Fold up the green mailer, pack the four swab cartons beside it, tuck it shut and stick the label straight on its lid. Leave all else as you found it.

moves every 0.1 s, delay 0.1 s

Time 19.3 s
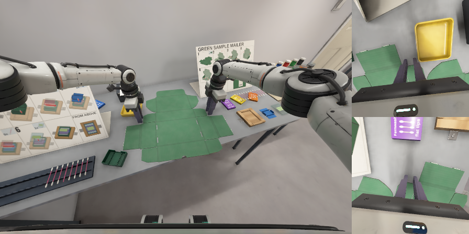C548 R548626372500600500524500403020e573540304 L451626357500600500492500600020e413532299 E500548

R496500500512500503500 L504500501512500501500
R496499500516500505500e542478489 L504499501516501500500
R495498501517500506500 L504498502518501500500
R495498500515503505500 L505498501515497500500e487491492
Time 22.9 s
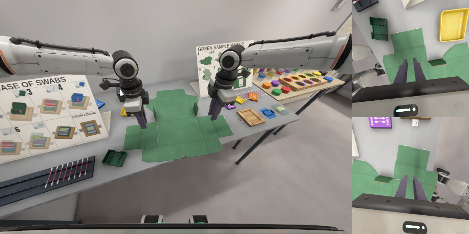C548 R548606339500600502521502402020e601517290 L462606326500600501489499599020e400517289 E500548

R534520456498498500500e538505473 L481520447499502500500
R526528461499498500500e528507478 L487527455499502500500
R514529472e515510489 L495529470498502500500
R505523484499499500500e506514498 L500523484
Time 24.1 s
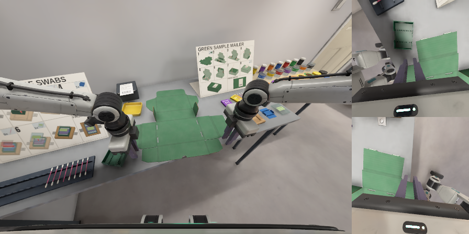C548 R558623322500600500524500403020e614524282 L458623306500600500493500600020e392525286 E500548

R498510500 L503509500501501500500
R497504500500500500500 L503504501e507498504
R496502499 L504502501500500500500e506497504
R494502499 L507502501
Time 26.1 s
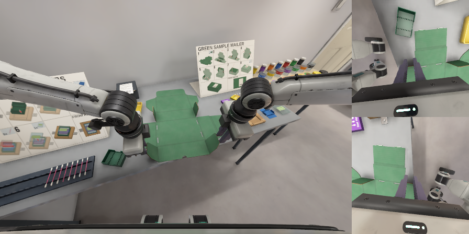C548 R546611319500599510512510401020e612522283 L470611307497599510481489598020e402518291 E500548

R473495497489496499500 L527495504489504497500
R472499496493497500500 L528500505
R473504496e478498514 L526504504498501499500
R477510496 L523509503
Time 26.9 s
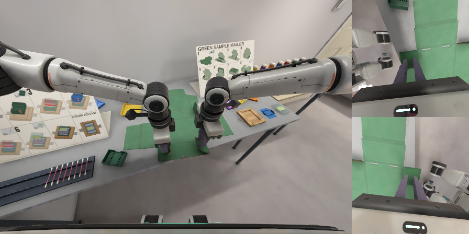C548 R527618316501600500516499401020e594524296 L490618310500600500485500599020e420525300 E500548

R490519498 L509519502
R495513499 L505513501
R499503500 L501503500
R503485501 L497485499
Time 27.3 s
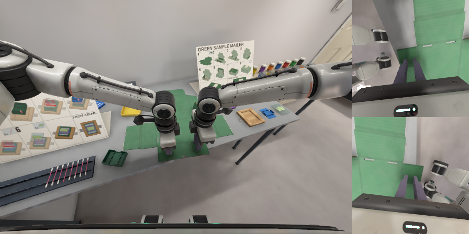C548 R524623316500600500516500401020e591527298 L492622311500600500485500599020e423527301 E500548

R509463502 L491464498
R515452502e517475486 L485452498
R516457503500502500480e515477486 L482456496500498500480
R505474511499512502500 L487474492500487501500
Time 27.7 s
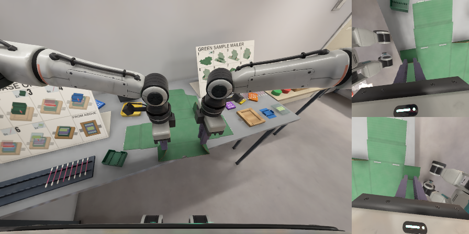C548 R530606317500600500515500401020e598518293 L487606310500600501483499599020e415518297 E500548

R492490518498524504500 L494490487499476501500e496488495
R486498521498529504500 L497497485499471500500e499489496
R484499522498530504500 L497497486500471500500e498490496
R484499521498530505500 L497497485500471500500e498491496
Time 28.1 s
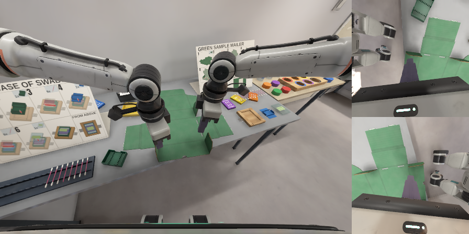C548 R525603325494600498475497403000e595518294 L485602304500600501447499585000e413513295 E500548

R485501521499529505500 L497498485499470500500
R485505520499529505500 L497498485499470500500
R486510519499529505500 L497500485500471500500
R488515516499529505500e494506504 L498504487500471500500
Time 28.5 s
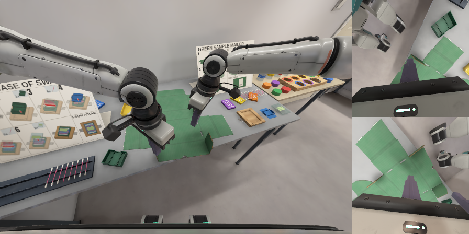C548 R518605334486599501436491424000e591521297 L483602297500600501415499553000e413510293 E500548

R490519513499530505500e494506504 L499509490500470500500
R491523510498530505500e496507503 L499512494500470500500
R493525507498529505500 L500514498500471500500e505500502
R494524506499530505500 L500515499499471500500e505501503
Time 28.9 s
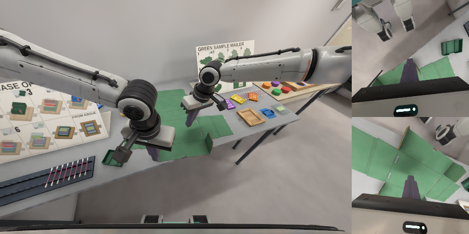C548 R514614339480598505410484459000e588524298 L483606294499600501401499511000e414509294 E500548

R495524505499528505500 L500514500500472499500e504501502
R497521503500517503500 L500509500500483500500e502502502
R499518501 L500503500500494500500
R500514500
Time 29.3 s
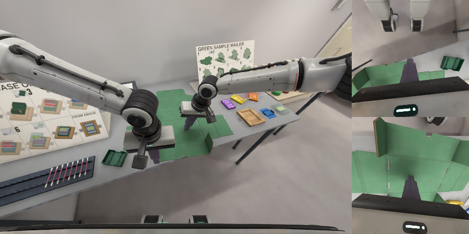C548 R513624340478597510403480485000e587527299 L483610294500600500401500484000e416510295 E500548

R500513500
R501512500
hold
hold
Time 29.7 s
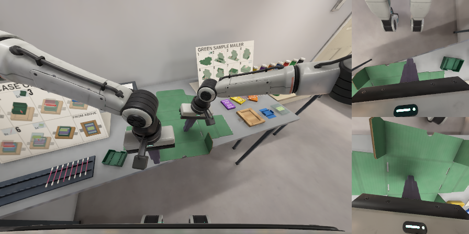C547 R513624341478597511403480484000e587528300 L483611294500600500401500484000e416510295 E500548

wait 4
L500501502
hold
hold
L500500502
hold
L499501504
L497503510
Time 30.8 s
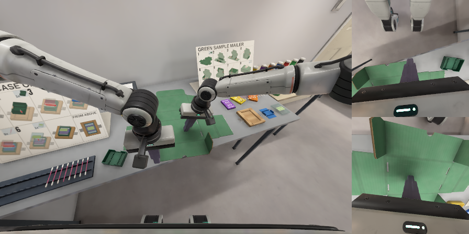C547 R513624341478597510403479484000e587528300 L483611295500600501401500484000e415511295 E500548

L496503513
L497501512
L498497510
L498493511
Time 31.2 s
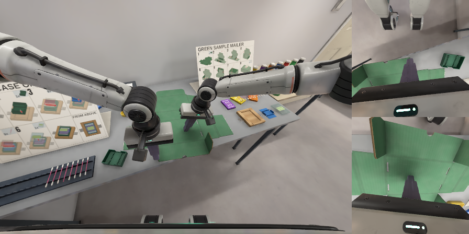C547 R513624341478597511403480484000e587528300 L482611299500600500401500484000e414512295 E500548

L498492515
L498492519
L497492522
L496492525
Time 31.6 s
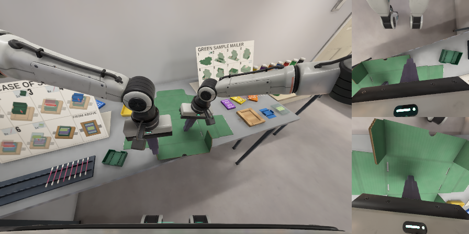C547 R513624341478597511403479485000e587528300 L481607304500600500401500484000e412511294 E500548

L495495528
L495499530e502501501
L494503531e502503502
L494507532e503505503
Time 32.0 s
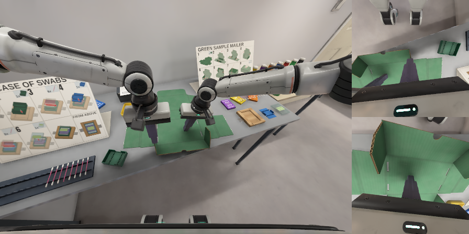C547 R513624341478597511403479484000e587528300 L479603315500600500401500484000e412512294 E500548

L494510531e504509505
L495512531
L495514529
L495517527
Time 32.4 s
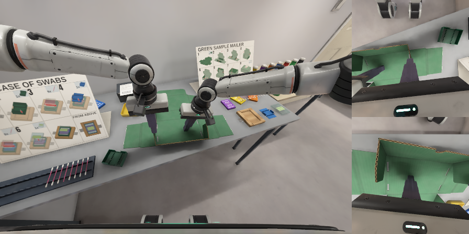C547 R513625341478597511403479484000e587528300 L476606329500600500401500484000e414516296 E500548

L496516520
L498512511
L499494508502500500500
L499470512504500501500e500482494
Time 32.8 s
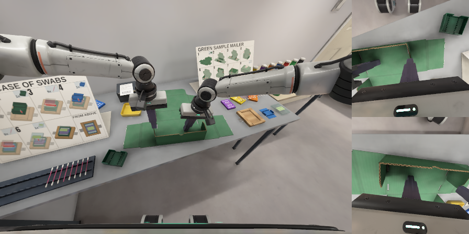C547 R513624341478597511403479484000e587528300 L475608335500600501401500484000e415518297 E500548

L497464527506500501500e503481495
L494480545506500501500e510496502
L491497558506500501500e517509509
L490503563506500501500e521515511
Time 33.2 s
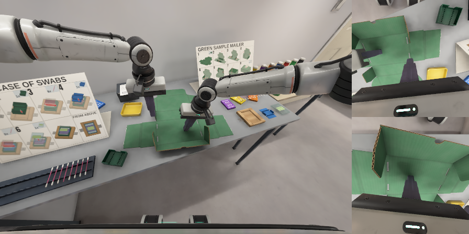C547 R513624341478597511403479484000e587528300 L473598349499600508401500484000e419515298 E500548

L490507560507500501500e523516511
L492516554507500501500
L495524538506500501500
L498529515505500501500
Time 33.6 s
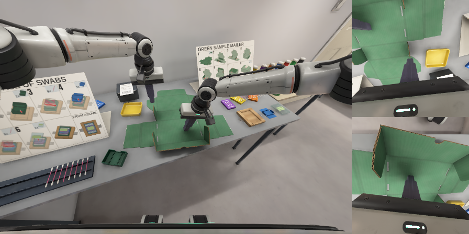C547 R513624341478597511403479484000e587528300 L469602372497599516401500484000e428524302 E500548

L500525499504500501500
L501515492
L502505492
L502501492
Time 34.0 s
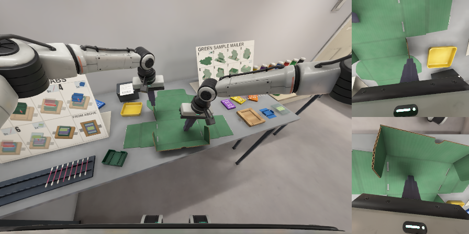C547 R513624341478597511403479484000e587528300 L469610372496598521401500483000e425525302 E500548

L502500490
L503498487
L504496484
L504496481e494489496
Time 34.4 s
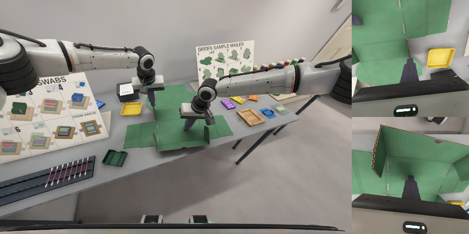C547 R513624341478597511403479484000e587528300 L470607369496597523401500483000e423522301 E500548

L504497478e493488495
L504499475e491490495
L504501473e491491495
L505503472
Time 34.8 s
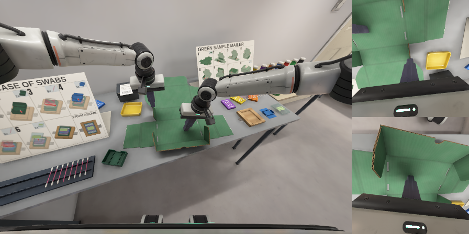C547 R513625341478597511403479484000e587528300 L471603361496597523401500484000e419516298 E500548

L505506472
L504508472
L504511473
L503513475
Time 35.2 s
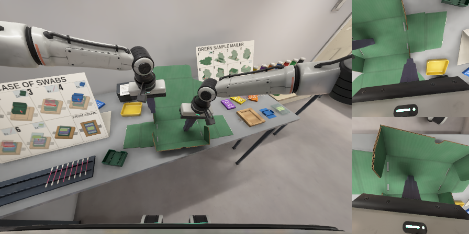C547 R513624341478597511403479484000e587528300 L473604350496597522401500484000e416514297 E500548

L503513478
L503512481e499498499
L502512485
L502512489
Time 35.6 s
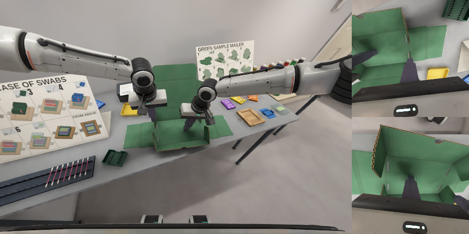C547 R513624341478597511403479484000e587528300 L474608341496598522401500484000e415513296 E500548

R503497497498500498500 L501511493
R506472493496500494500
R508448492496499492500e496467495 L499505501
R509436492497498491500
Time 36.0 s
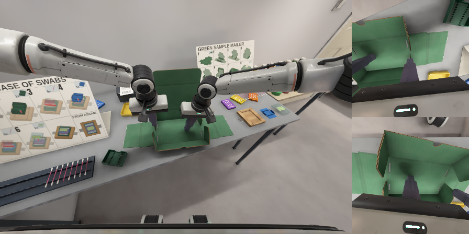C548 R514616339483598508402484485000e587521298 L475610338496598521401500484000e415514296 E500548

R520449488496499491500
R538472483495499491500
R545491482496499492500e523489486
R539502485497499494500e519494489
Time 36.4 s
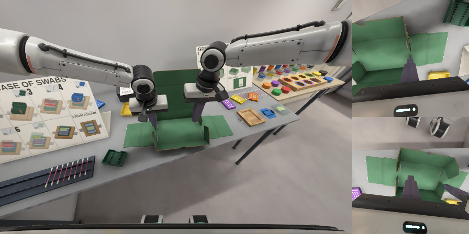C548 R528599332497600502401497484000e593512293 L475610338496598521401500484000e415514296 E500548

R525505491497499496500
R511503496
R503501499499500499500
hold
